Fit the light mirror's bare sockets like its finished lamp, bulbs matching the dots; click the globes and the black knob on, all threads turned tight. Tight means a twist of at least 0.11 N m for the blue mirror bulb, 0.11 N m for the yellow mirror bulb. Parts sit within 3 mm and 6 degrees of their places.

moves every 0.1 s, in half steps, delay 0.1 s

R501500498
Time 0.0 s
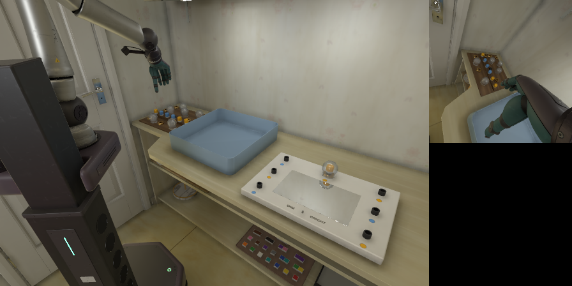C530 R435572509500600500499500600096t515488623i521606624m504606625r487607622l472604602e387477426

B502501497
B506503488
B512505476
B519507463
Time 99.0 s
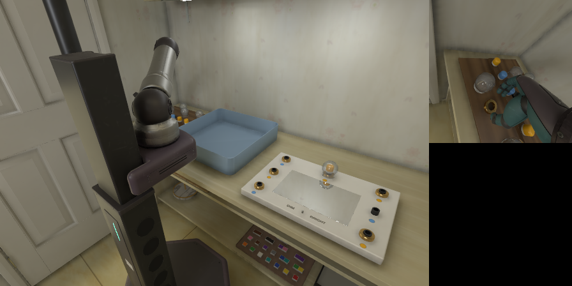C530 R409639581500600500499500600046t515516624i524577625m507578626r490541566l479539560e453533496

hold
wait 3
R500498496
R501496494
hold
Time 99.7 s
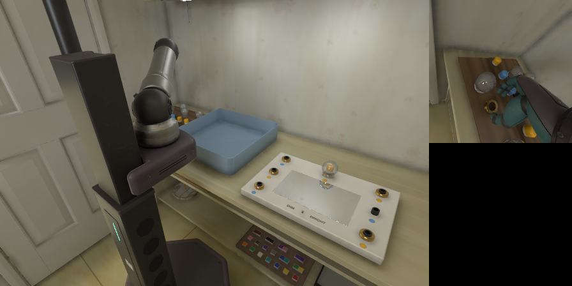C530 R409640582500600500499500600046t515516624i524577625m507578626r490541566l479539560e452534496

hold
R502498496
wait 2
R500518496
R500536496e484524507
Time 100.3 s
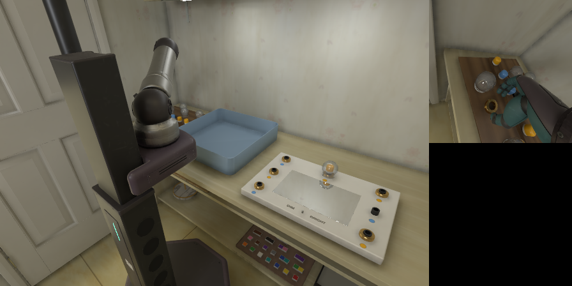C530 R409640581500600500499500600046t515516624i524577625m507578626r490541566l479539560e452534496

R500546496e484530509
R500542496e484528509
R500528496e490520506
Re494512503
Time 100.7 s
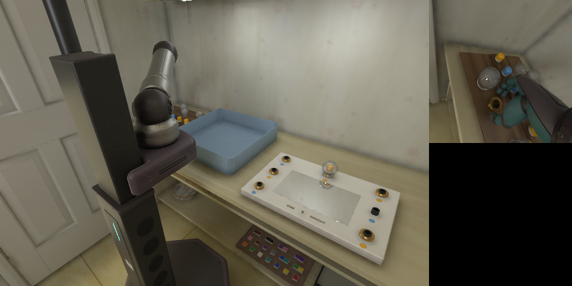C530 R409647581500600500499500600046t515516624i524577625m507578626r490541566l479539560e450537498

hold
hold
Rt500505500i500495500m500495500
hold
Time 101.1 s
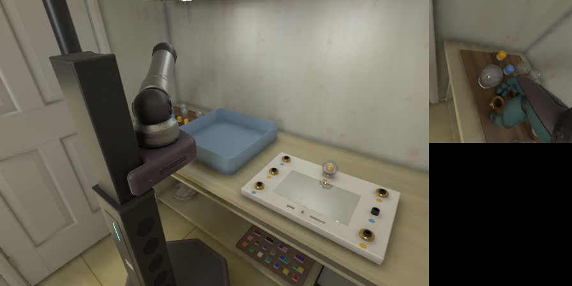C530 R409648581500600500499500600045t515517624i524576625m507577625r490541566l479539560e449538498

Rt500505500i500495500m500495500
Rt500505500i500495500m500495500
Ri500495500m500495500
Rt500505500i500495500m500495500
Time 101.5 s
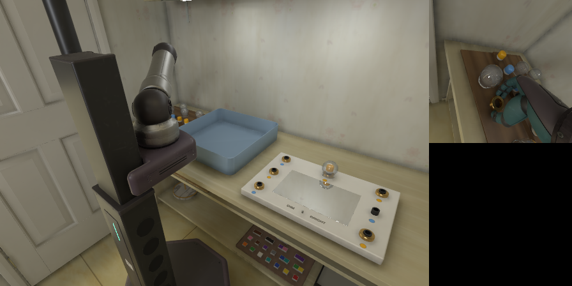C530 R409648581500600500499500600035t515520625i524570625m507570625r490541566l479539560e450538498

Rt500501500i500495500m500495500
Rt500505499i500499499m500498499
Rt501512498i499496499m500496498r500500498l500500498
Rt502519495i499494498m499494497r500500497
Rt502520495i499493498m499493497l500500497
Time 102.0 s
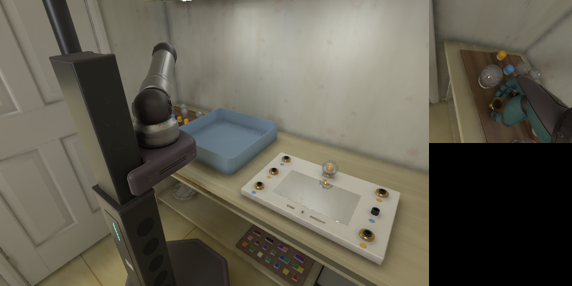C530 R409648581500600500499500600032t515521625i524567625m507568625r490541565l479539559e450538498

R500498500i499491498m499491498r500500497
R500494500m500491497r500500497l501501498
R499480497t501512498i499493499m500494499r500500497l501501498
R502460496r500500497l500501498
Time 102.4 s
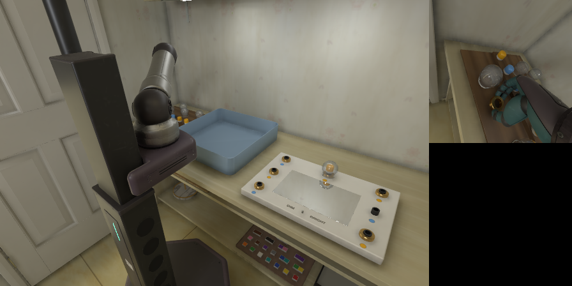C530 R409648581500600500499500600029t515523624i524568625m506567625r490541561l479540556e450538498

R509426489500504500500l500500498
R522400478500508500500r500501497l500500498
R541388459500510500500
R562392438500512500500t501514497i499492498m500494497l500501498e536388442
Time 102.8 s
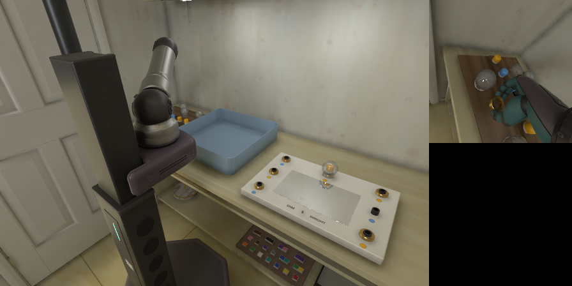C530 R410639580500600500501500600030t515523624i524568626m506567626r491541558l479540553e452531495

R583412420500514500500r499501499e537388433
R598436406500514500500t501515496e534394430
R605460396500514500500t501517496i498491498m500493498r499501499e530408430
R612478393498516499500i498490497r500501499e528420433
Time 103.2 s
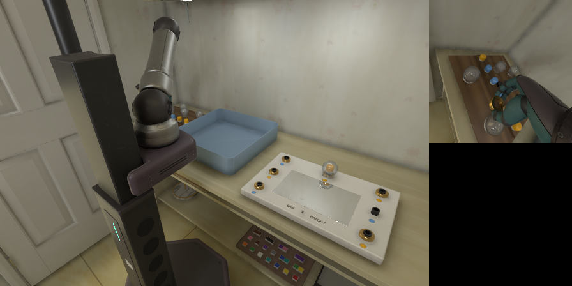C530 R423623567500600501509499600029t515523624i524568626m506567625r490542556l478541551e459509483

R611490390497514501500t502517496e527434435
R611496390497514501500m500492497e531444440
R614500389498514499500t502515497i499492498m501493498e542452441
R614500389500516500500t501512497i499493498m501495498
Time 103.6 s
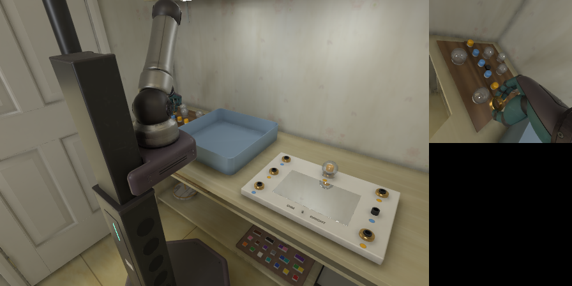C530 R441621551500600500517500599029t514523624i524567625m506567625r490543556l478541551e464499472

R614500389500516500500
R611500390500514500500
R611500390498514499500
R611500390498514499500t502513498
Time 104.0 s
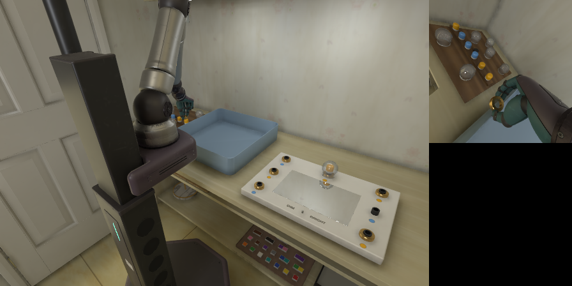C530 R457622536500600501524499597029t514523624i524567625m507567625r490543556l478541551e472495465

R610498392499514502500e573482426
R610500392499514502500e576486421
R610498392500514500500e571488416
R611500390500514500500e565490410
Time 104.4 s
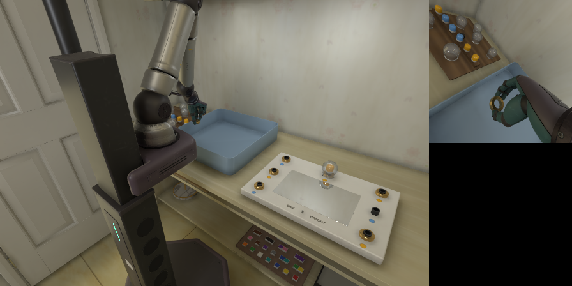C530 R477622516500600500532500595029t514523624i524567625m507567625r490543556l478541551e486491450

R611498390500514500500e561492406
R611500390500514500500e558496399
R613500391500514500500e552498394
R611500390500514500500e546502388
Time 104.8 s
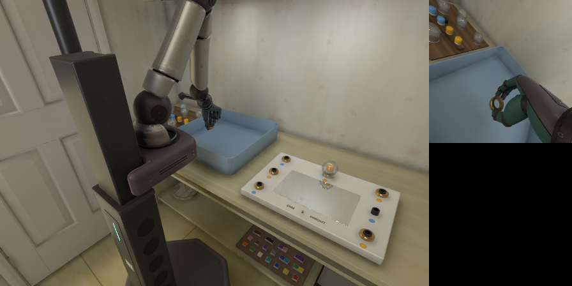C530 R493622502500600500539500592029t514523624i524567625m507567625r490543556l478541551e494490438

R613500391498516499500e539504384
R611500390498516499500e533508381
R613500391498516499500
R613498391500514500500
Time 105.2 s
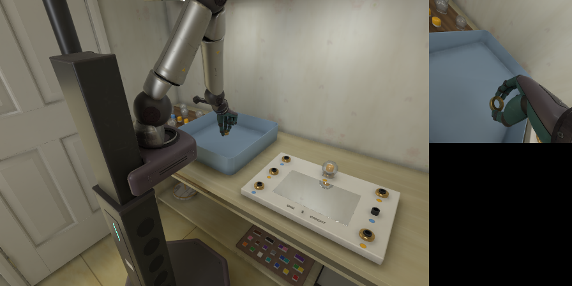C530 R511622484500600500546500589029t514523624i524567625m507567625r490543556l478541551e501491420

R613498391500514500500
R611500390500514500500t503513497
R611498390500516500500
R611500390500516500500
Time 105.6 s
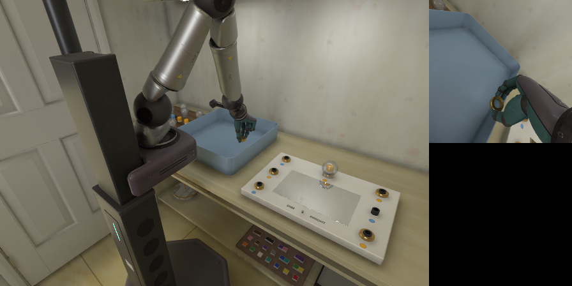C530 R529622468500600500553500585030t515523624i524567625m507567625r490543556l478541551e504494401

R610498392500516500500
R610500392498514499500
R610500392498514499500
R610500392499514497500
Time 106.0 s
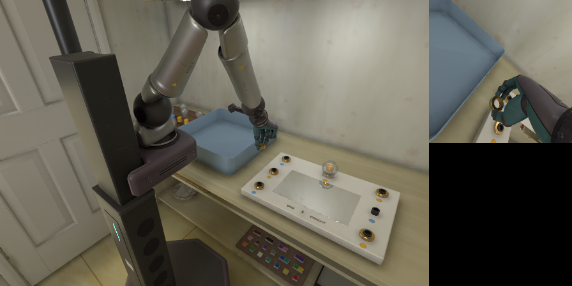C530 R546622450499600500560500580030t516523624i524568625m507567625r490543556l478541551e503499383

R610498392501514498500
R610498392501516498500
R610498392500516500500
R611498394500516500500t501514497i498492498
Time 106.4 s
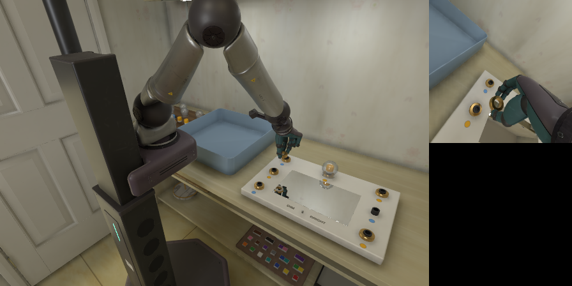C530 R564622433500600500566500575030t516523624i524568625m507567625r490543556l478541551e503506371

R611498394500514500500t501515497i498491498m500494498
R611500394498514499500t501517496m500493498
R610500392498514499500t502518496i498490498
R609500393498514499500
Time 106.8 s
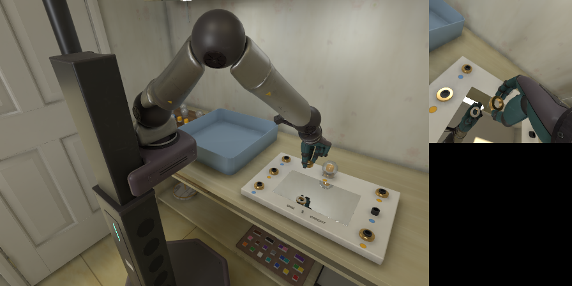C530 R582622416499600500572500569029t515523624i524567625m507567625r490543556l478541551e504515363

R609500393498514499500i499490497
R608502395501516498500
R608510395501516498500
R607520397501516498500
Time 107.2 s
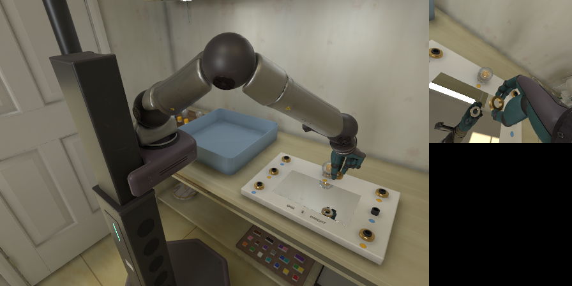C530 R600622399500600500577500564029t515523624i524567625m507567625r490543556l478541551e509524360

R600540402498514499500
R588558416498514499500
R561568440
R535566465498508499500
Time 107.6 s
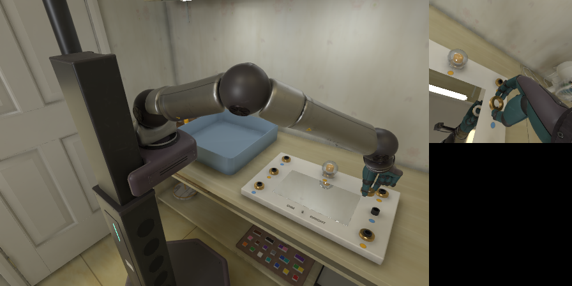C530 R617628383499600500582500557029t515523624i524567625m507567625r490543556l478541551e517538360

R514548483
Rt501512497i498493498m499495498
hold
hold
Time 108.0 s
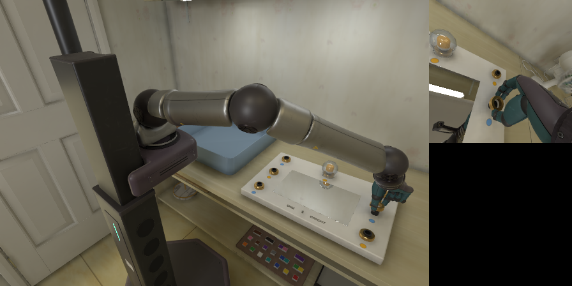C530 R621636379499600500584501554029t515523624i524568625m507567625r490543556l478541551e520547362

hold
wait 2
R496498503
hold
R496498503
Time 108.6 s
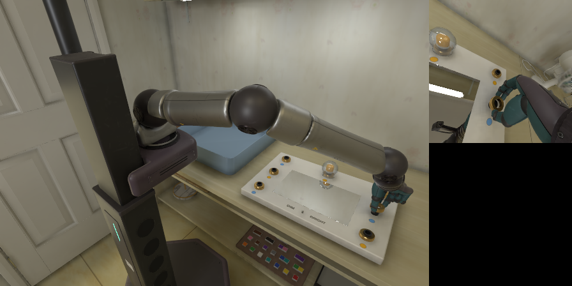C530 R621637379500600500584500554029t515523624i523568625m506567625r490543556l478541551e520547362

hold
hold
R500498500
R502500501
R502506501
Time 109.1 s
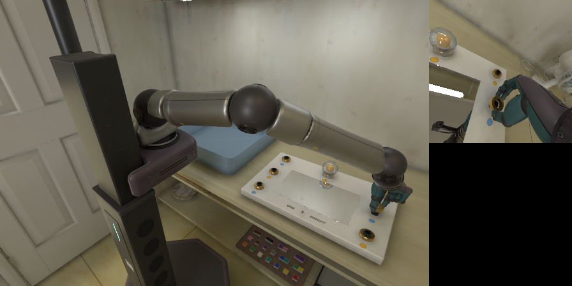C530 R621637379500600500584500554029t515523624i523568625m506567625r490543556l478541551e520547362

R499510502
R499514502
R497514501
hold
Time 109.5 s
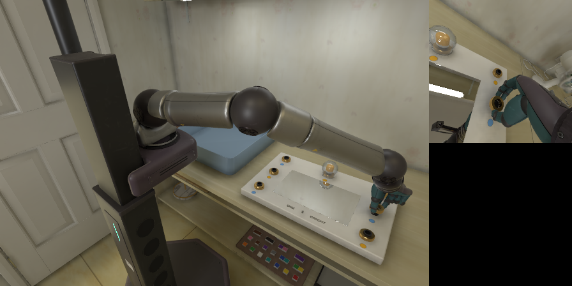C530 R622639379500600500584500554029t515523624i523568625m506567625r490543556l478541551e521548362

R497504501
Rt500513498
hold
hold
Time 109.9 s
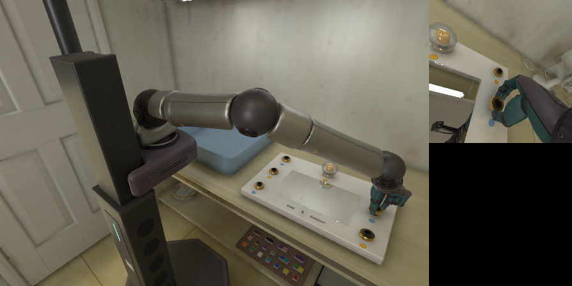C530 R622640379500600500584500554029t514523624i523567625m506567625r490543556l478541551e521549362

R497508501
R497518501
R497518501
hold
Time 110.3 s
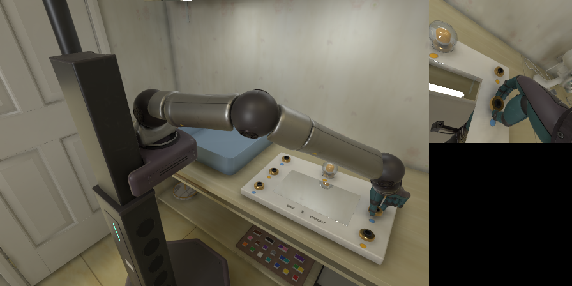C530 R622642379500600500584500554029t514523625i523567625m506567625r490543556l478541551e521551362

hold
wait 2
R500498500500498500500t501506499i500496499m500498499
Rt501500500i500499500m500499500
Rt500498500i500502500m500502500
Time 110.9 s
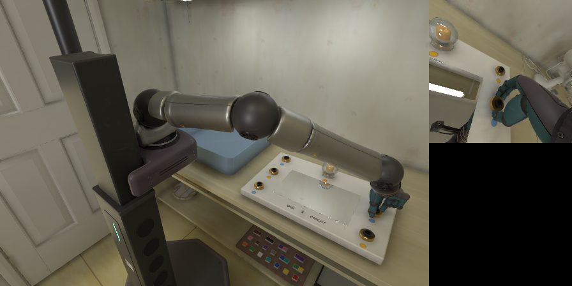C530 R622643379500600500584500555030t514522625i523568625m506567625r490543556l478541551e522551362

R497492501t500496500i500504500m500504500
R496472503t500495500i500507500m500508500r500499502l500499502
R493448505t501497500r500497503l500499504
R479420521500498500500t501500500r500498506l500499503
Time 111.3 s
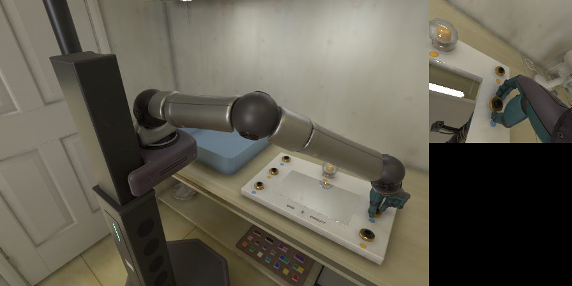C530 R622641379500600500583500555039t514518625i523572625m506572625r490542556l478541552e521550362

R460404540500494500500r500499504l501499505
R436410565500490500500
R417426584500488500500r500500502l501499504
R404450600502486501500r500500502l500500502
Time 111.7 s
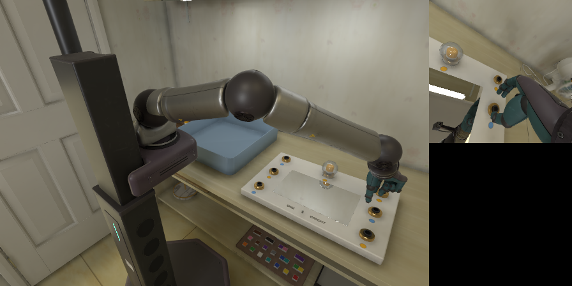C530 R617628384500600500582500557042t515518625i523575625m506576625r490540562l479540557e517537361

R398470606502486501500r500500502
R394484608502486501500r500500502l500500501
R393492610500486500500r500500502
R393496610500488500500
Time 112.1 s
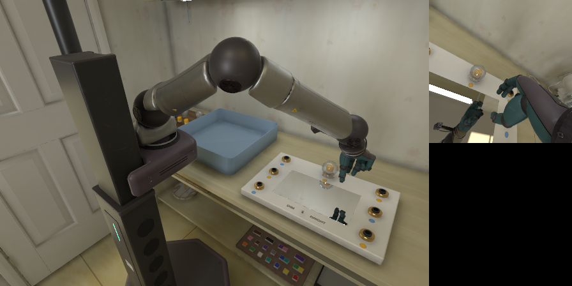C530 R602622401500600500578500563042t515518625i523575625m506576625r490540564l478539559e510523362

R392498612500488500500
R392498612502486501500
R393498610502486501500
R393498610502486501500
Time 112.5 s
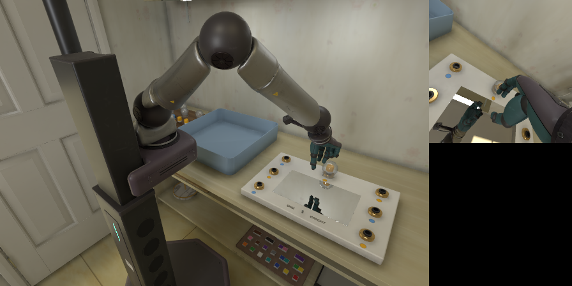C530 R585622419500600500573500568042t515518625i523575625m506576625r490540566l479539560e507514367

R394498613500486500500
R393500610500488500500
R393500610500488500500
R393500610500488500500
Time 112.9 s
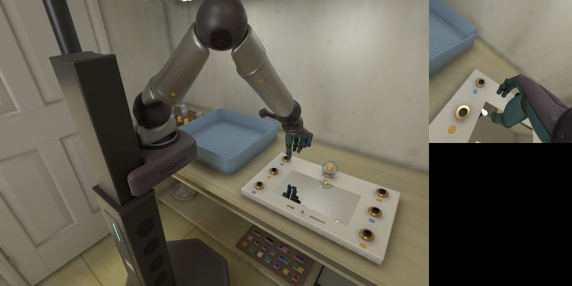C530 R567622439500600500567500574042t515518625i523575625m506576625r490540566l479539560e506504378

R393498610500486500500
R393498610500486500500
R393498610499486502500
R393498610500488500500
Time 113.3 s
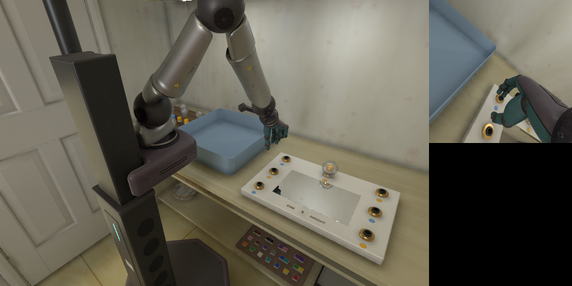C530 R550622457500600500562500579042t515518625i523575625m506576625r490540566l479539560e506498393

R393498610500488500500
R394498608500488500500
R394498608502486501500
R396498609502486501500
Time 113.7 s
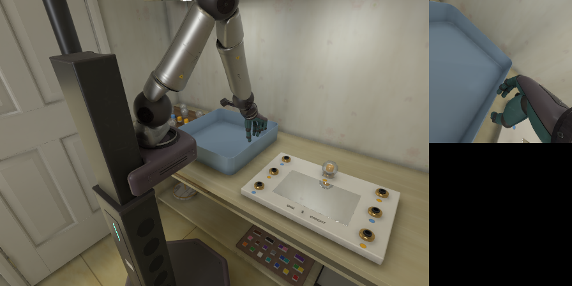C530 R536622472500600500557500582042t515518625i523575625m506576625r490540566l479539560e505494407

R394498608500486500500
R393498610500486500500
R393498610500488500500
R393498610500488500500
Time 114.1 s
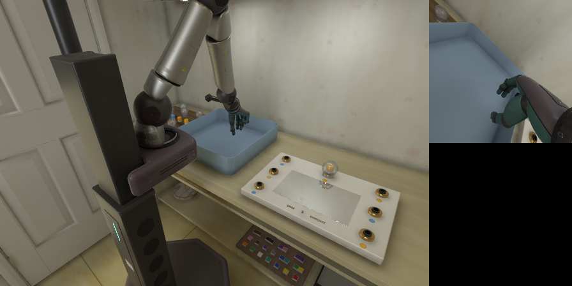C530 R519622490500600500550500586042t515518625i523575625m506576625r490540566l479539560e500491426

R393498610500486500500
R393498610500486500500
R394498608500486500500
R394498608503486499500e427508587
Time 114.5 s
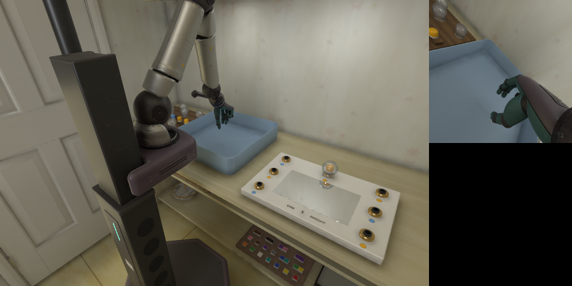C530 R503622508500600499544501590042t515518625i523575625m506576625r490540566l479539560e490490444

R393498610503486499500e422512583
R392498609502488501500e414514578
R392498609500488500500e401518576
R393498608500486500500e390520572
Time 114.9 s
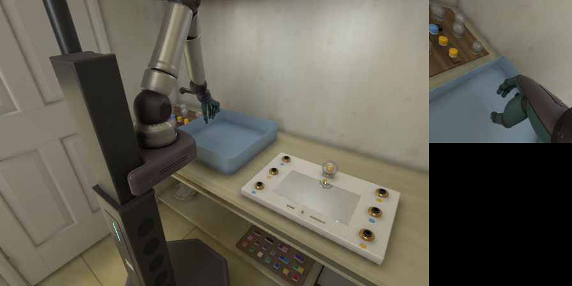C530 R485622528500600500537500593042t515518625i523575625m506576625r490540566l479539560e474493461

R394496608500486500500e374524567
R394498608500486500500e353532563
R393498610503486499500
R391496611503486499500e305562548
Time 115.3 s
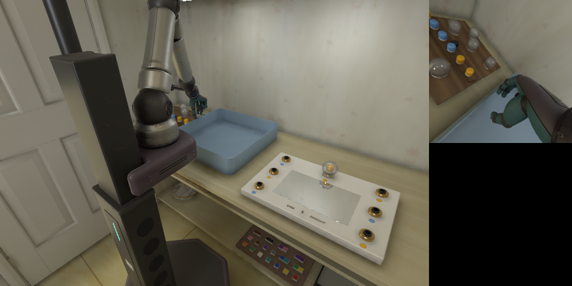C530 R470622543500600499531501595042t515518625i523575625m506576625r490540566l479539560e459496469

R391494611503486499500e299580537
R391492611503486499500e315592528
R392492609503486499500
R393500608503486499500
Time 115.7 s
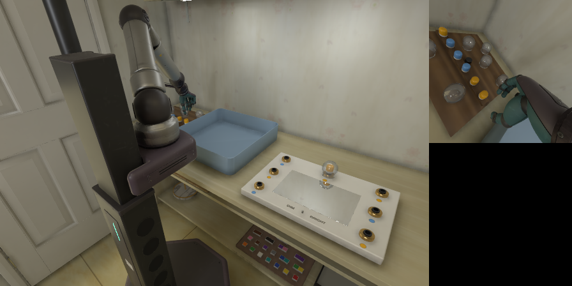C530 R452622564499600499523501597042t515518625i523575625m506576625r490540566l479539560e423511478

R395510607501488498500
R401528601501488498500
R409544591501488498500
R432556565502490501500
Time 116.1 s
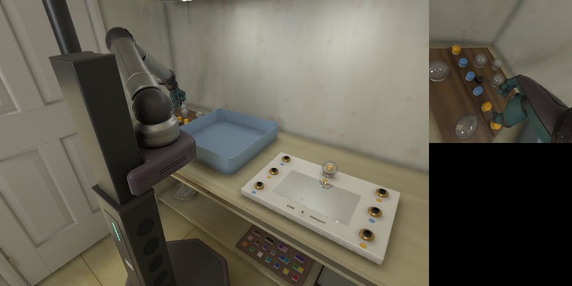C530 R437624579500600500517500599042t515518625i523575625m506576625r490540566l479539560e413523481

R457556540e490576526
R481542517502496501500
hold
hold
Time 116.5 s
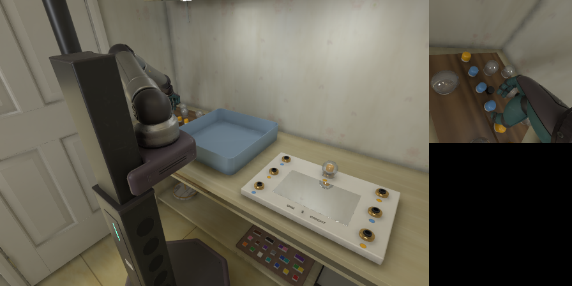C530 R428632588500600500512500599042t515518625i523575625m506576625r490540566l479539560e410536486

hold
hold
hold
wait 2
R503498495
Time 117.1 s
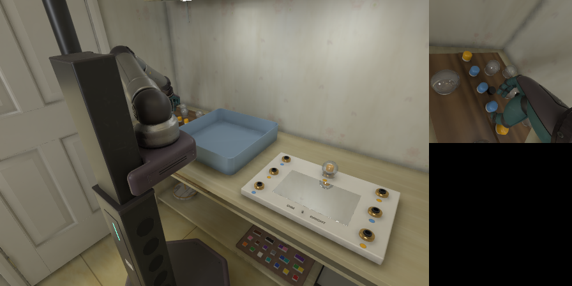C530 R428633588500600500512500599042t515518625i523575625m506576625r490540566l479539560e410537486

hold
hold
hold
hold
R500518496t500504500i500499500m500499500
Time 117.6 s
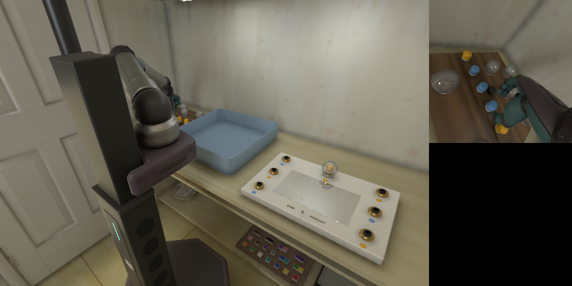C530 R428634588500600500512500599042t515518625i523575625m506576625r490540566l479539560e410537486

R500536496t501514497i500494499m500494498r500500499l500500498
R501546498t501506499i500497500m500497500r499500500l500500499
R501540498t501517496i499491499m500491498r500500498l501500498
R499526497t499494501i500501500m500500501r500500501l501500501
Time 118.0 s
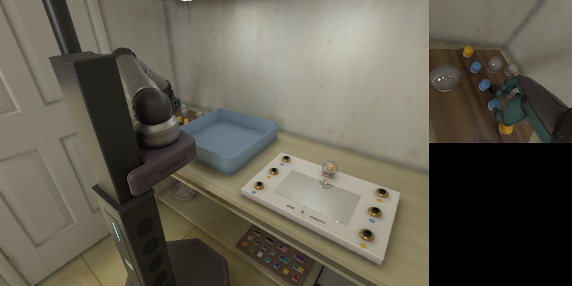C530 R429640588500600500512500599025t516530623i523570625m506570624r490540565l479539559e411540488

hold
Rt499489502i501504501l500500501
Rt500496501
hold
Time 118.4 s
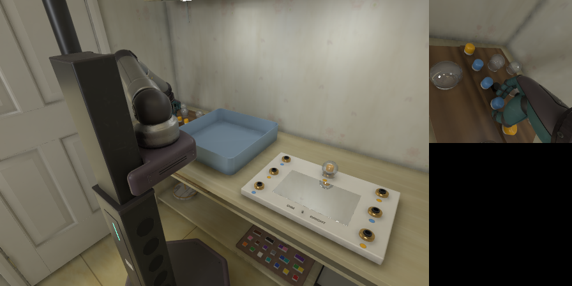C530 R428641588500600500512500599036t515521625i524572626m506572625r490540566l479539559e411541488

hold
Rt500507500i500494500m500495500
hold
Rt500506500i500494500m500495500
Rt500505500i500494500m500495500
Rt500505500i500494500m500495500
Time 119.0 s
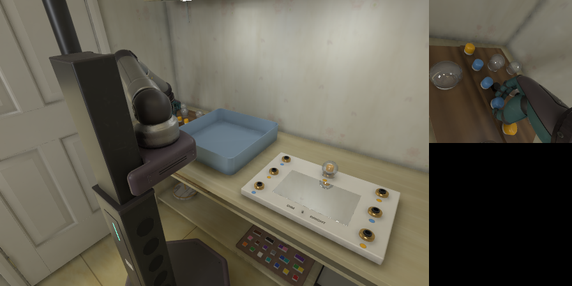C530 R428642588500600500512500599024t515528625i524566626m506567625r490540566l479539559e411541488

Rt500500499m500495500
Rt501508497i499496498m500497498r500500499
Rt502517495i498493497m500495497r500500497l500500498
Rt503524492i498491496m500492496l501500497
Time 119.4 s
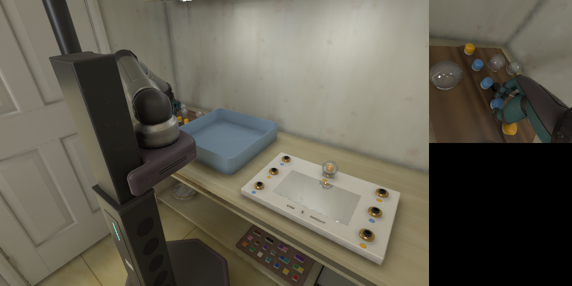C530 R428641588500600500512500599020t515528624i524562626m506563626r490540566l479539559e411541488

Rr500500497
R501496498t502521493i498489497r500500497l501501497
Rm500491496r500500497
R501488498r500500497l500500498
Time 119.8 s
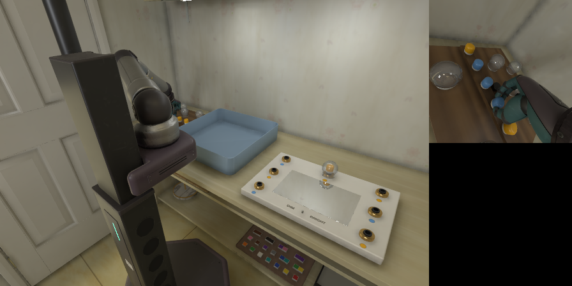C530 R428642588500600500512500599018t515531624i524563625m506564625r490540562l479539556e411541488

R501478498r500501497l500500498
R500464496
R500454496r500501498l500501498
R508434490500496500500
